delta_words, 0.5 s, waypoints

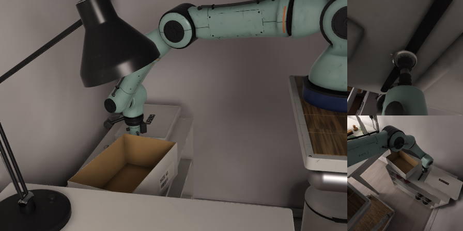R -150 679 1271, 0 100 0, -51 0 86, 0. Camera 703, -1 40 92, 100 2 0

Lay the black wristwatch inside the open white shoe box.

R up 111 near 16 ccw 5
